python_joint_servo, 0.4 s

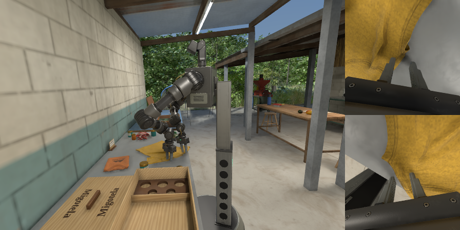R joints 55 -5 -122 96 -60 -30 -55, 212 11 22, -13 6 -99, 90 -42 -15, 33. L joints 53 28 -115 111 -54 -48 49, 287 178 23, 8 -4 -100, -90 42 -9, 33. Torso joints 926. Base. Camera -178 1273 602, 35 -92 -19, -94 -35 -5
right.servo_j([0.962, -0.095, -2.124, 1.672, -1.048, -0.529, -0.962])
right.gripper.move(0.033)
left.servo_j([0.929, 0.486, -2.008, 1.930, -0.940, -0.845, 0.851])
left.gripper.move(0.033)
torso.move(0.926)
base.move(0.000, 0.000, 0.000)

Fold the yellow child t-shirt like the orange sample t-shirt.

right.servo_j([0.999, -0.074, -2.089, 1.755, -1.085, -0.497, -0.913])
left.servo_j([0.970, 0.476, -1.995, 2.009, -1.066, -0.832, 0.990])
